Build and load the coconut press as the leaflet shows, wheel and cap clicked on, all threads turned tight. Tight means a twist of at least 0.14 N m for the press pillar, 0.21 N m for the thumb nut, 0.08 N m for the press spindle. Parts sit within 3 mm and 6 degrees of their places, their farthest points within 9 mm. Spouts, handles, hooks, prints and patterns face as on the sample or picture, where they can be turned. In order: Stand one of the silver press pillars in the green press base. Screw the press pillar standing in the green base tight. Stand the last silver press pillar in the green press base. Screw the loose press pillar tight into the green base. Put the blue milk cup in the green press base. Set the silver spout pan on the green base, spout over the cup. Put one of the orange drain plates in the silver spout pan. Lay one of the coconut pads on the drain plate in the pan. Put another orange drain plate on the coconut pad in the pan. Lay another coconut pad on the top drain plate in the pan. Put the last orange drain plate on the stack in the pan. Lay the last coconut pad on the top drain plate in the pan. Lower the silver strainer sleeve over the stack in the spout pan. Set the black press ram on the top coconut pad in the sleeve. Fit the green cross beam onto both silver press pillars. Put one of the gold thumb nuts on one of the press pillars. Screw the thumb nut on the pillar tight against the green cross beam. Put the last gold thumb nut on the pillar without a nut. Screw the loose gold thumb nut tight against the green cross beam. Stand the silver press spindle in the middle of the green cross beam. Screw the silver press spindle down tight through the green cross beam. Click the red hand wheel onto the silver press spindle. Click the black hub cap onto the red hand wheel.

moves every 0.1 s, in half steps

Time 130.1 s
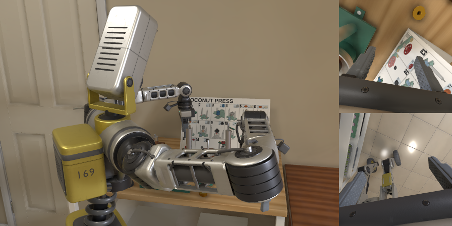C518 R552631459500600500538500407110e536575388 L511652635500600500492500600068e445598611

L389536499500502500500
L389534479
L392534468
L393536464500502500500
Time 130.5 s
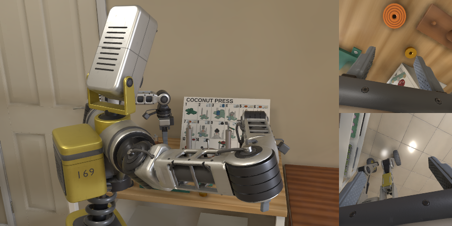C518 R552631459500600500538500407110e536575388 L486660630501600500493500600068e420598611

L413550470
L449570482
L481574494
L496556498
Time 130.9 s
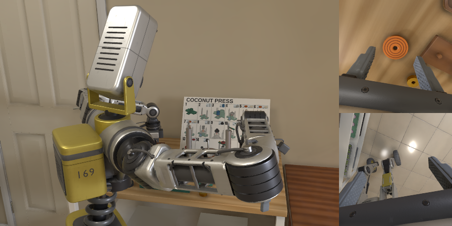C518 R552631459500600500538500407110e536575388 L477674627501600500494500600068e410597608

L500532500
L500512500
hold
L500500500
hold
L500506500
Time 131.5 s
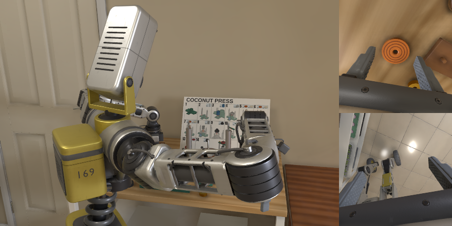C518 R552631459500600500538500407110e536575388 L477677626501600500494500600068e411598608

L500516500499500502500
L500524500
L500526500
L500518500
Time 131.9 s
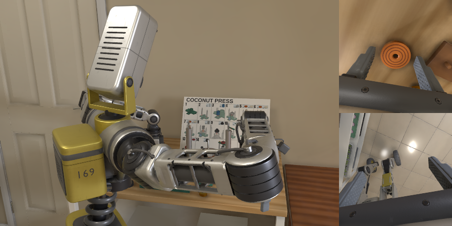C518 R552631459500600500538500407110e536575388 L477681626500600500494500600068e412599609

hold
hold
L500500500500500500479
hold
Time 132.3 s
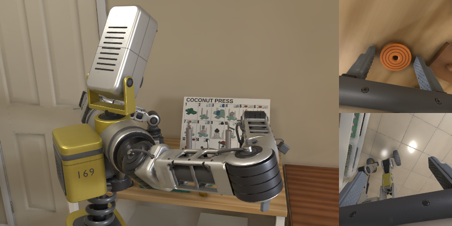C518 R552631459500600500538500407110e536575388 L477682626500600500494500600057e412599609

hold
L500500500500500500496
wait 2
L500482500
L505462502
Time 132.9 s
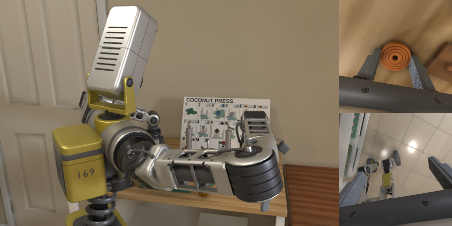C518 R552631459500600500538500407110e536575388 L477681626500600500494500600050e412599609

L535448511
L567442521
L592444530500498500500e580508518
L606448533
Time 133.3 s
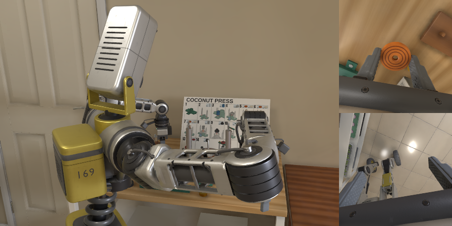C518 R552632459500600500538500407110e536575388 L489669631500600499493501600050e421600611

L612446529500498500500
L610444518500498500500
L607440495
L600438466503498499500
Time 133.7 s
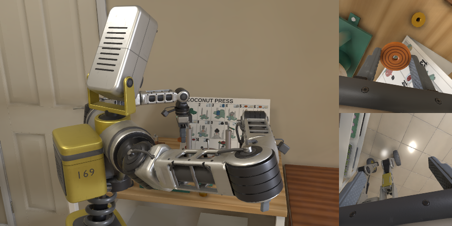C518 R552631459500600500538500407110e536575388 L513656634500600499492501600050e445600611

L583440436
L566444413500498500500e551478488
L555446400e545478487
L548450396500498500500e543480486
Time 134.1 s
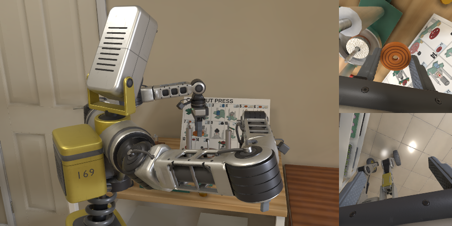C518 R552631459500600500538500407110e536575388 L529644617500600500491500600050e458596609

L543460403
L536474418498498499500
L519502452
L506526485
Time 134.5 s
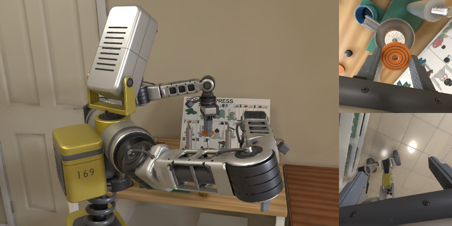C518 R552632459500600500538500407110e536575388 L537638600500600500489500599050e465594606

L500524500
hold
L500500500
hold
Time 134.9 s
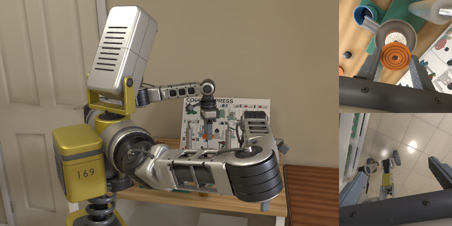C518 R552631459500600500538500407110e536575388 L537641600500600500489500599050e465595606

L500502500
L500506500
L500512500
L500516500
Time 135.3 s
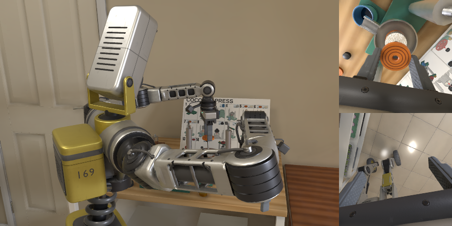C518 R552631459500600500538500407110e536575388 L537643600500600500489501599050e465596606

L500520500
L500530500
L500540500
L500548500
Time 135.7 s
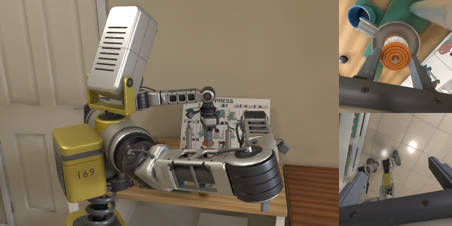C518 R552631459500600500538500407110e536575388 L537651600500600500489501599050e465599606

L500550500501500498500
L500540500
L499526502
L500512500
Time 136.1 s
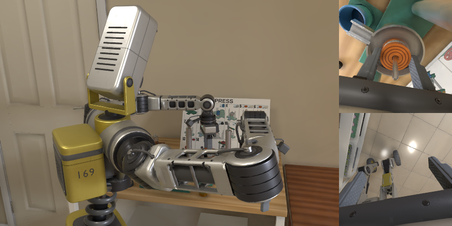C518 R552631459500600500538500407110e536575388 L537658600501600500489500599050e464603606

hold
hold
L500502500500500500514
hold
hold
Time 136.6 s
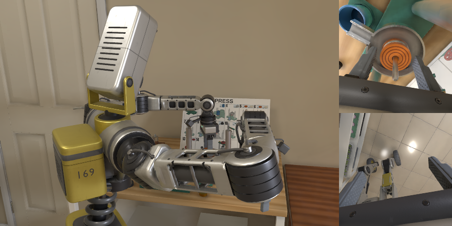C518 R552632459500600500538500407110e536575388 L537658600501600500489500599064e464603606

L500500500
L500490500e502490501
L500472500e504480502
L500446500
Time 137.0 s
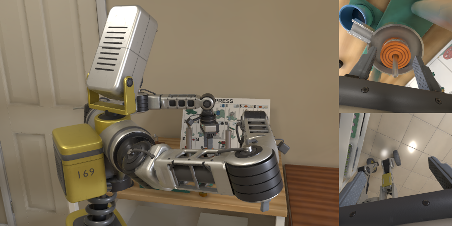C518 R552631459500600500538500407110e536575388 L537656600501600500489500599064e464601606

L500422500
L492424518499500502495
L477452551
L463488584
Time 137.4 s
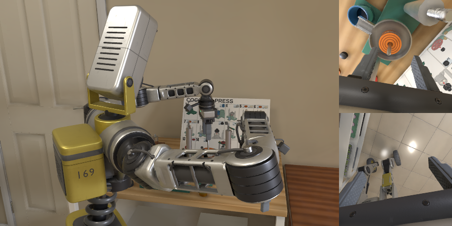C518 R552632458500600500538500407110e536575388 L535642605501600500489500599059e463595607

L453514602500502500500
L443526606
L430528600e444504517
L417522590502502501500e432498516
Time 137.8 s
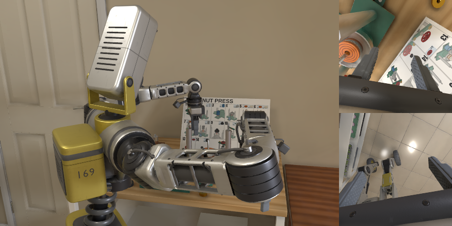C518 R552631459500600500538500407110e536575388 L522646627501600500490501600059e452596610

L406518579
L397516570
L393514564500502500500
L392512562
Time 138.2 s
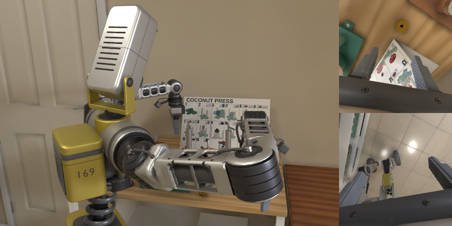C518 R552631459500600500538500407110e536575388 L500649643500600500492500600059e434597612

L393512560
L392512562
L390512561499502502500
L390510561
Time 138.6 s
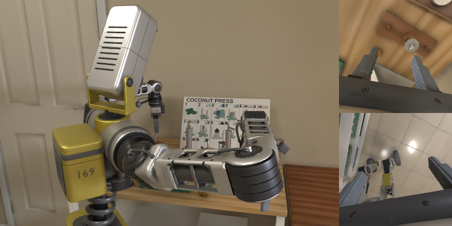C518 R552631459500600500538500407110e536575388 L476652656500600500493500600059e419596611

L392510562502502501500
L393518560
L396528557
L419548545
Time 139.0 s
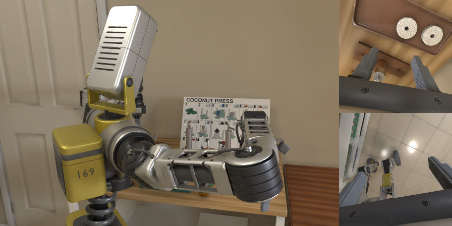C518 R552631459500600500538500407110e536575388 L452656669500600500494500600059e412596609

L458574525
L487580510500502500500
L497562503
L500536500
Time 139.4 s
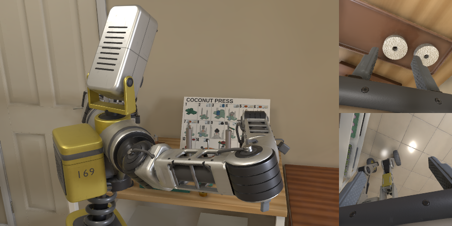C518 R552631459500600500538500407110e536575388 L446671672500600500494500600059e415599609

L501514498
hold
hold
hold
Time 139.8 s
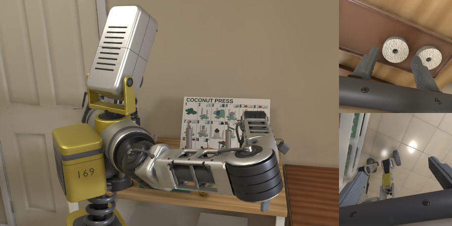C518 R552631459500600500538500407110e536575388 L446673672500600500494500600059e415599609

L500514500
L502530501
L502536501
L500530500
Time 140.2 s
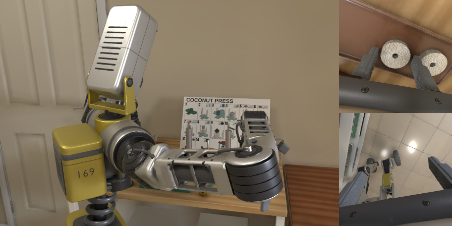C518 R552631459500600500538500407110e536575388 L446679672500600500494500600059e417601610

L500516500
L501506498
hold
hold
L500500500500500500488
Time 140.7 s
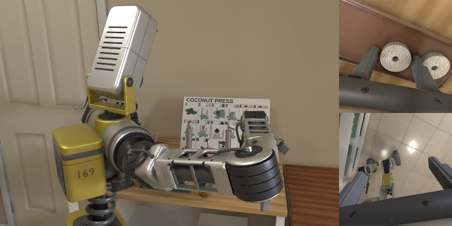C518 R552631459500600500538500407110e536575388 L446680672500600500494500600059e417602610

hold
hold
hold
hold
hold
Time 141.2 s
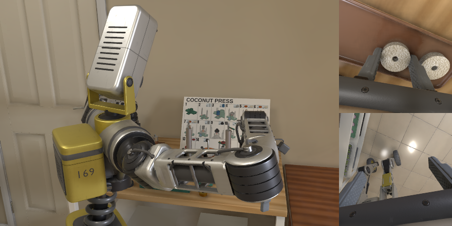C518 R552631459500600500538500407110e536575388 L446680672500600500494500600048e417602610

L500484500
L500462500
L500434500
L503412499
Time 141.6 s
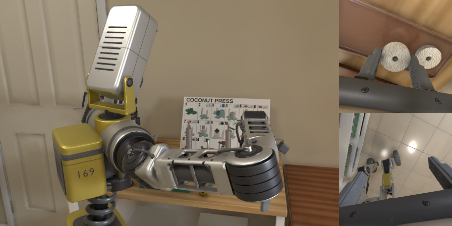C518 R552631459500600500538500407110e536575388 L446670672500600500494500600048e415599609

L522404490
L546408479
L574434467499498502500
L595462457
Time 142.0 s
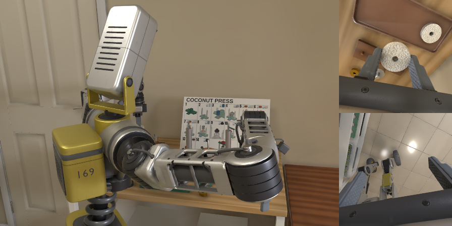C518 R552631459500600500538500407110e536575388 L458653667500600500493500600048e414596609

L607478451
L609480450
L608480449500498500500
L606480448e558496508
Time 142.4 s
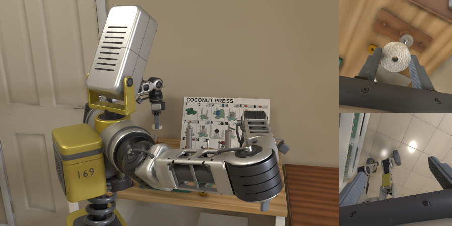C518 R552631459500600500538500407110e536575388 L482648656499600500492500600048e424598612

L602480442e559498504
L598480436e562502503
L592482429498498499500e559502500
L588480423e554496497
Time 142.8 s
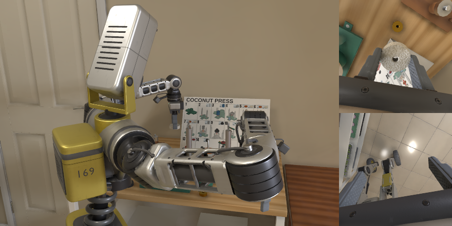C518 R552631459500600500538500407110e536575388 L504643642499600500491500600048e437597612

L581480415
L575480409500498500500
L572480407
L570480406
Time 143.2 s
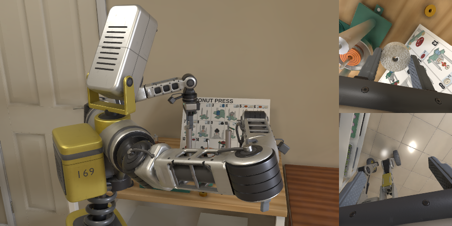C518 R552631459500600500538500407110e536575388 L520639622499600500491500600048e449597611

L570480406
L569482408500498500500
L560490417
L549502434e548496480
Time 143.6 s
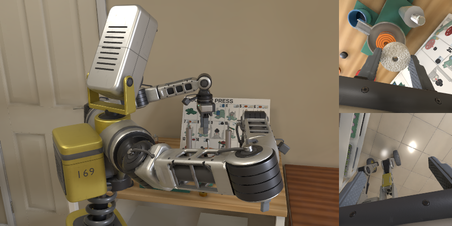C518 R552631459500600500538500407110e536575388 L535636603499600501490499599048e463597607

L528518462
L509528489
L500522500
hold
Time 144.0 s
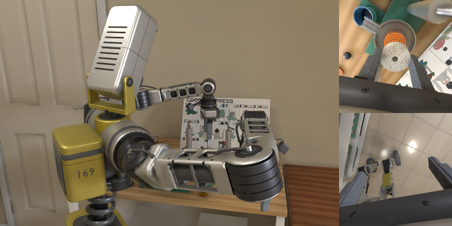C518 R552631459500600500538500407110e536575388 L537641600499600500490500599048e466598605

hold
hold
L500506500
L500512500498500499500
L500514500
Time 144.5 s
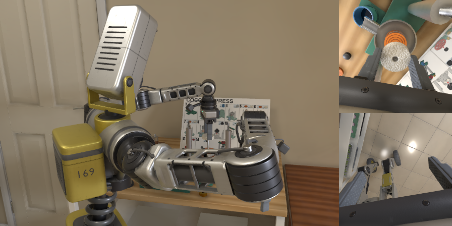C518 R552631459500600500538500407110e536575388 L537642600499600500490500599048e466599605

L499516502
L499526502
L500536500
L500542500
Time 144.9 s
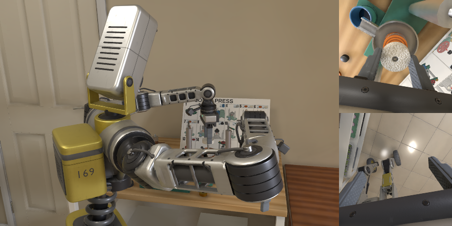C518 R552631459500600500538500407110e536575388 L537647600500600499490501599048e466601605

L500544500
L500534500
L500522500
L500510500
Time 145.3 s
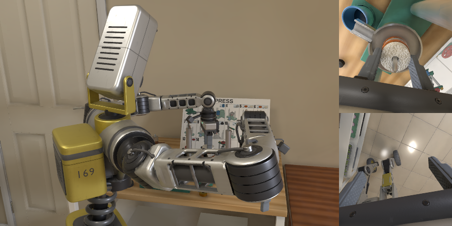C518 R552631459500600500538500407110e536575388 L537655600500600499490501599048e465604605

hold
hold
L500502500500500500515
hold
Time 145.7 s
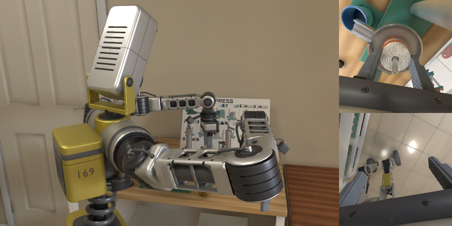C518 R552631459500600500538500407110e536575388 L537655600500600500490500599062e465604605

L500500500
hold
L500490500
L500472500
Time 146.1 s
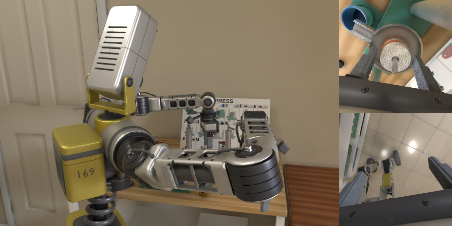C518 R552631459500600500538500407110e536575388 L537655600500600500490500599063e465604605

L500448500
L500424500
L501418492499510502506e512458499
L506432476500526504500
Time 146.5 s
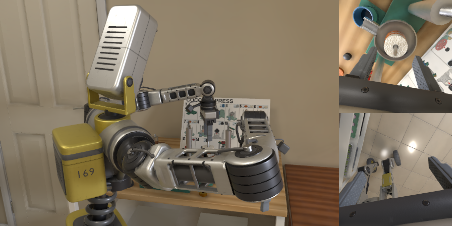C518 R552631459500600500538500407110e536575388 L537640599499600499492501600067e466598605

L512464462501542507500
L515502452502554510500
L516524448503562512500
L517530446504564511500
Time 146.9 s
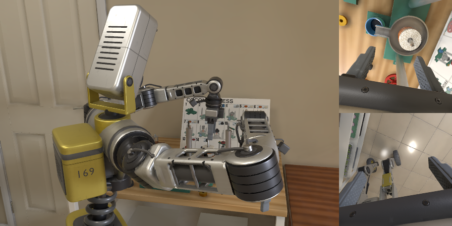C518 R552631459500600500538500407110e536575388 L540638590493600502531500595069e474596601

L517530446505564509500
L517530446505564509500
L519530447507564510500
L518530449508564508500
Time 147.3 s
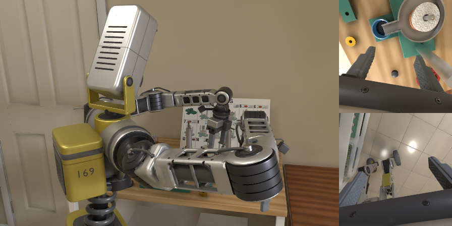C518 R552631459500600500538500407110e536575388 L544644578489599511572500569069e482598595

L523530453508564506500e533502471
L529530458509564504500e533498469
L536528463512562503500
L542526468512562503500
